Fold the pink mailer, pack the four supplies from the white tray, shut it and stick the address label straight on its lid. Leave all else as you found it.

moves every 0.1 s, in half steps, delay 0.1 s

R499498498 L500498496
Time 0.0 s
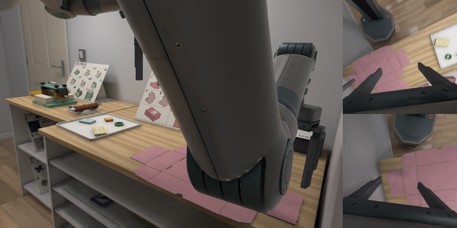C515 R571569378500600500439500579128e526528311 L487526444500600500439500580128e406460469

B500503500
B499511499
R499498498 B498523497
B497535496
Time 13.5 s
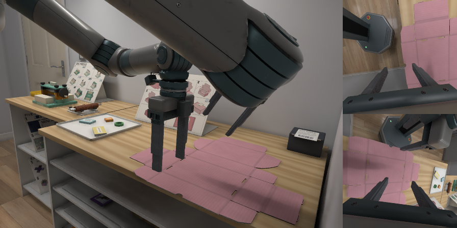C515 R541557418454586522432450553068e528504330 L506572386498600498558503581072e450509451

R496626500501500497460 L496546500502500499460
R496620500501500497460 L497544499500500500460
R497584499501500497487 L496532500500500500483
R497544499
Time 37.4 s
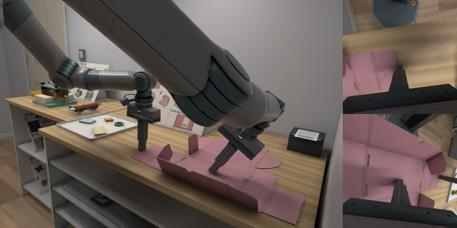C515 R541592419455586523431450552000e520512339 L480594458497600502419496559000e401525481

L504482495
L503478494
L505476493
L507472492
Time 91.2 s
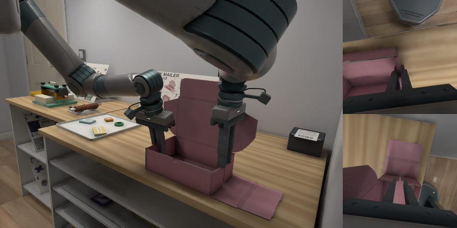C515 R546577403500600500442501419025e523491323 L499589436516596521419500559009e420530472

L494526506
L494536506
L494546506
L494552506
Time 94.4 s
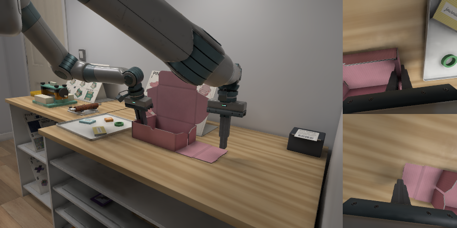C515 R556586450501600498417502556000e515502377 L475592508516596521419500559009e383520518

hold
L497500499
hold
R499498498500500500500
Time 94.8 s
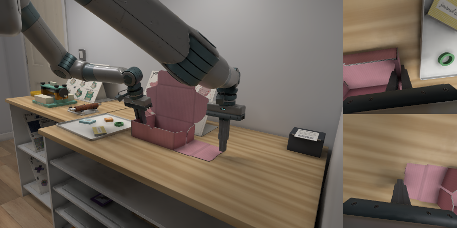C515 R556587451502600498419503558000e514502378 L475592509516596521419500559009e383520519

hold
hold
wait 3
R501498497
hold
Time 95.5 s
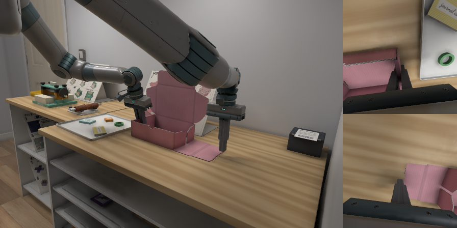C515 R556587451502600498419503558000e514502378 L475592509516596521419500559009e383520519

hold
hold
R499518498
R499534498
R496542497
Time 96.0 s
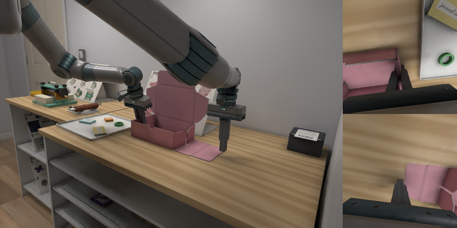C515 R556589451502600498419503558000e514503379 L475592509516596521419500559009e383520519

R497530499
R496516500
R495506503
R490502503
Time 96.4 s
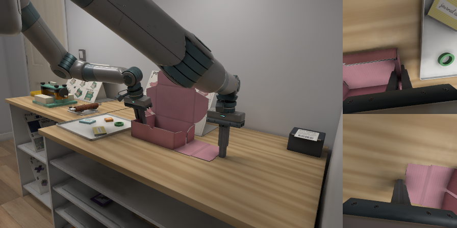C515 R556594451502600498419503558000e512504381 L475592509516597521419500559009e383520519

R488502507
hold
hold
R490498503
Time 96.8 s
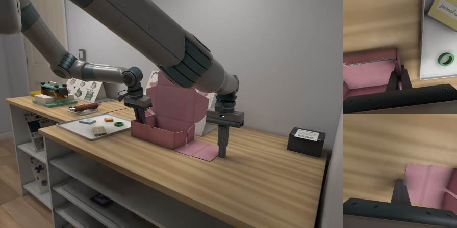C515 R556594451503600498419504559000e512504381 L475592509515596521419500559009e383520519

R492494502
R494488501
R496482500
R496478500
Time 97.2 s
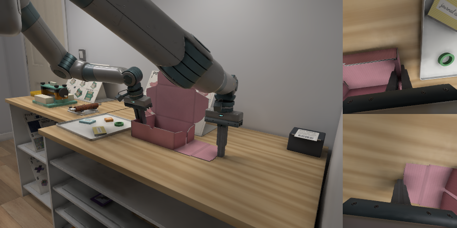C515 R555593452502600498419503558000e512504381 L475592509516597521419500559009e383520519

R494476501
R492472502e509486500
R490470503
R489468506
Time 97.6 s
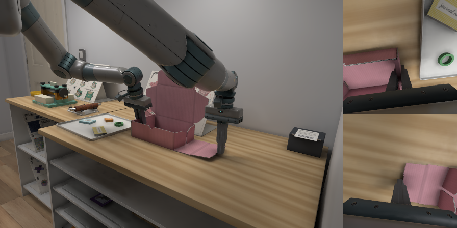C515 R554589452503600498419503558000e514502379 L475592510515597521419500559009e383520519

R486468508
R482468510
R479468512
R475468516
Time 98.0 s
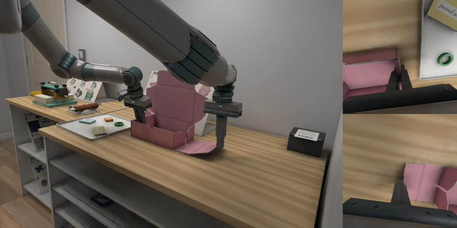C515 R553584453503600498419504559000e515501378 L474592510515596521419500559009e383519519

R473470517
R477478513
R488490507
R510502490505500504500
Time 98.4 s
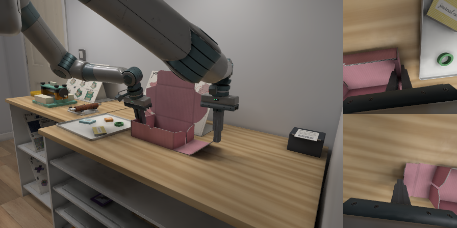C515 R550579455503600498419504559000e515500378 L474592510515596521419500559009e383519519

R532510475508500510500
R542518468511500517500
R538522470515500519500
R525518479513500516500
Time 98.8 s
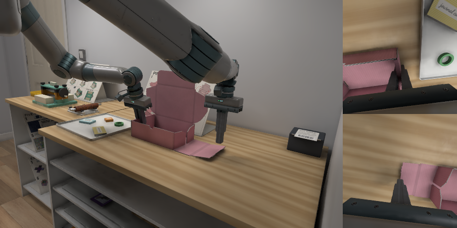C515 R555581452497600502419496558000e516500376 L475592510515597521419500559009e383520519

R511510487
hold
hold
hold
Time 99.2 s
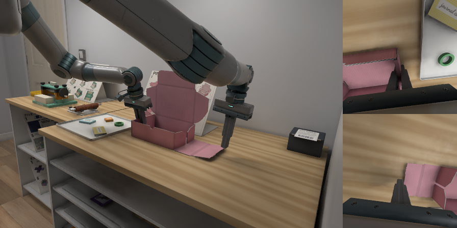C515 R557584450491599507419489558000e516500375 L475592509516597521419500559009e383520519

hold
hold
R497514499
R496528500501500502500
R494542501
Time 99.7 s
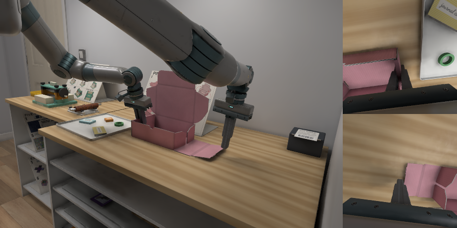C515 R557586450491599507419489558000e516501376 L475592509516597521419500559009e383520519

R494542501501500502500
R492536502
R491526505503500501500
R486504508514502508500
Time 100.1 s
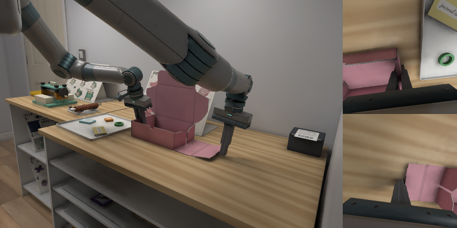C515 R556592451490599507419488558000e513502379 L475592509516597521419500559009e383520519

R482484512525502516500
R482466510529504520500
R482458510530504522500
R481454511528504521500
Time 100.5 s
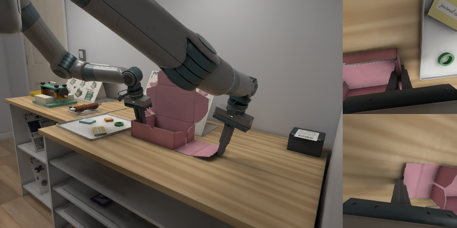C515 R553588453480595523423470556000e514504373 L475592509515597521419500559009e383519519

R478450514528502521500
R467436523527504520500e507506462
R454420532527506515500e503512452
R440412540523508505500e500518445
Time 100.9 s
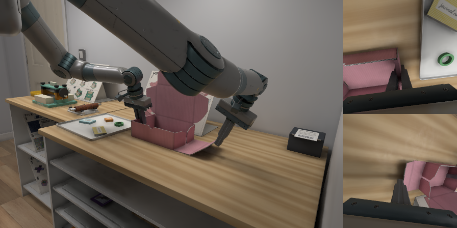C515 R549579456472589536428456553000e515506366 L475592510515597521419500559009e383520519

R428412547520508498500e494520451
R417424553514508492500
R411434558509506488500
R401452566503504485500
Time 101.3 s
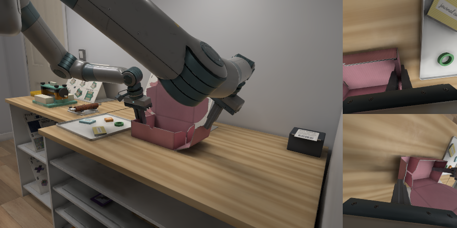C515 R537566464477586545428454552000e514509358 L474592509515597521419500559009e383520519

R402466567497502486500
R425482550
R462492526
R510502490501500502500
